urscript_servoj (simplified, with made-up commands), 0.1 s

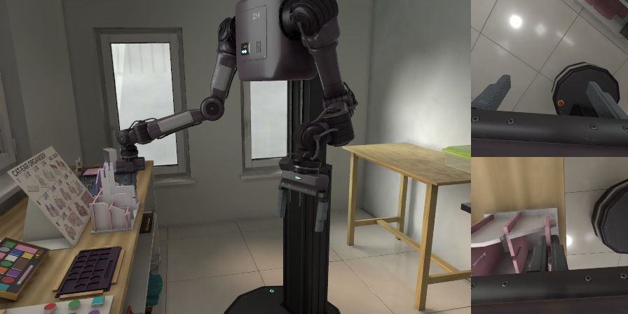R joints 16 1 26 62 24 -76 62, 471 -400 826, 0 0 -100, -94 35 0, 4. L joints -30 -8 43 116 -62 -68 31, 245 370 903, 17 3 -99, 17 -99 0, 110. Torso joints 920. Base. Camera 782 985 1251, -49 -84 -22, -86 51 -3
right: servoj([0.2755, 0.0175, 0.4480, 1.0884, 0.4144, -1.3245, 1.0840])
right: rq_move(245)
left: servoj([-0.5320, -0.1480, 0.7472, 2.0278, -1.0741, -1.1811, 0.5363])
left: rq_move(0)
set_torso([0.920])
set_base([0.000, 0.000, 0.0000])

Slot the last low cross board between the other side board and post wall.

right: servoj([0.2786, 0.0166, 0.4519, 1.0775, 0.4116, -1.3148, 1.0846])
right: rq_move(255)
set_base([0.000, 0.000, 0.0001])
